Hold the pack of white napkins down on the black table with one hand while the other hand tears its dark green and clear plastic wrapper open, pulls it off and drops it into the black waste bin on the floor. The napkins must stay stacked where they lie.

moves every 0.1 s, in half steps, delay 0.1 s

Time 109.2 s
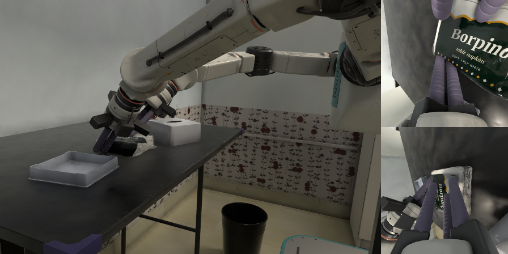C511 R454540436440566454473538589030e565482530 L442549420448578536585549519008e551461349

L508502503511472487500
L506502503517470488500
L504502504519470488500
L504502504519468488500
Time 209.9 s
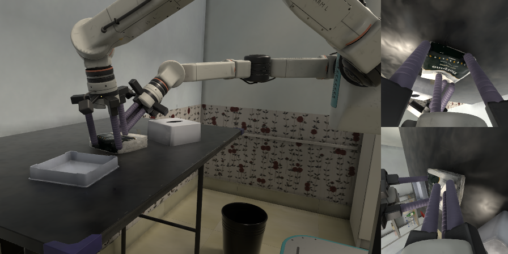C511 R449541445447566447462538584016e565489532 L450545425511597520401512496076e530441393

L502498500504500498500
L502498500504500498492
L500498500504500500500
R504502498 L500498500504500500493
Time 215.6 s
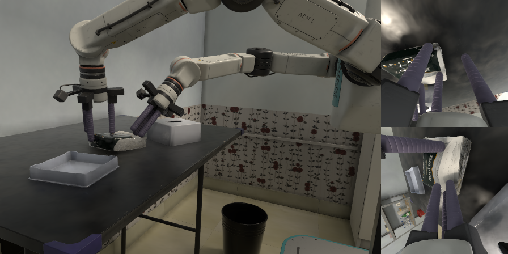C511 R461542439449571451464535587015e565483535 L434545440498598517415489552068e523450403

L492544481493498511500
L492542481493498511491
L492544479495498511500
L492544479495498511490
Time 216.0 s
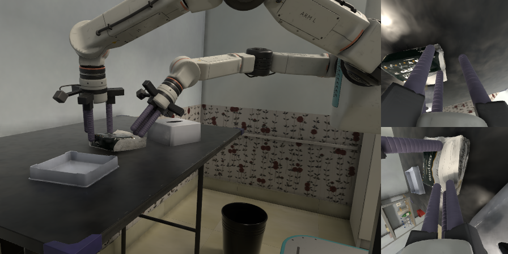C511 R461542439449570451464535587015e565483535 L434545440496598519414487550058e524450401

L492544477
L492544479493500509489
L492544477495500509500
L494544477495498509500
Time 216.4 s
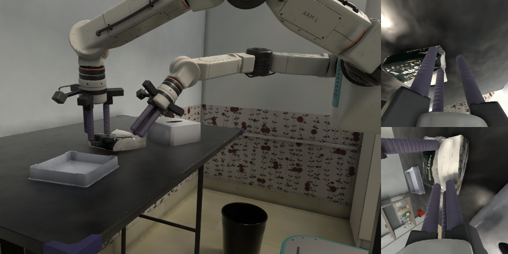C511 R461542439449570451464535587015e565483535 L433545438495597522414484548046e525450398

L494544479493500509500
hold
L494544481491502507506
hold
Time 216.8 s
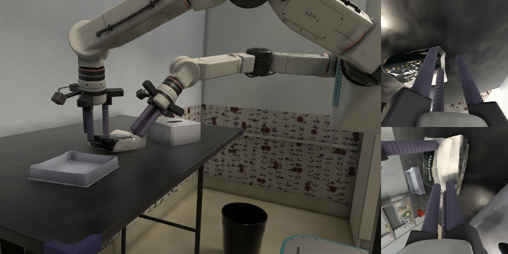C511 R461542439449570451464535587015e565483535 L433545438493597524413482547045e525450396

hold
hold
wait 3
L497532486492502505510
L497518492494500503507
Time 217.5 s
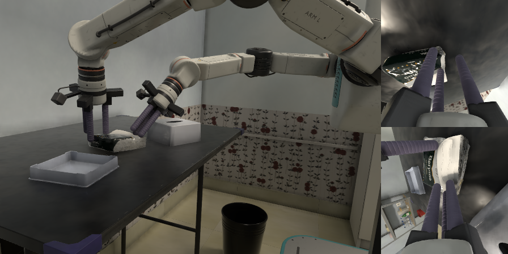C511 R461542439449570451464535587015e565483535 L433545438493597525413482546054e525450396

L502504498496500500500
L502490498498502502500
L500476498
R504516500 L502468498496498502509
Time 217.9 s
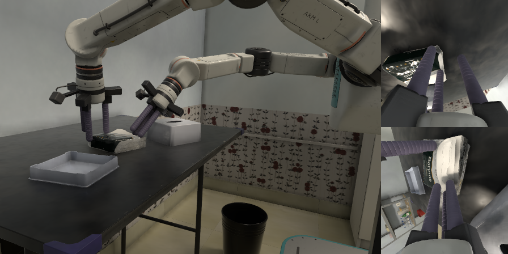C511 R461542438450571451464535587015e565482535 L433543437494596526413483546053e526449395

L503472492496486498500
L502484484496474496515
L502494478495468494500
L502494478497466494505e501488514
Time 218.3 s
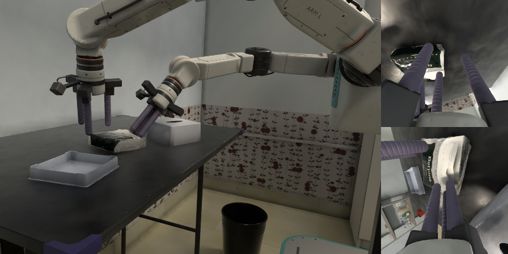C511 R461542439450571451464535587015e565482535 L433538435493597522407485534068e528445395

L504496479497464492500e500490516
L504496481495466492506
L502498480495466492500
L502498480495466492506
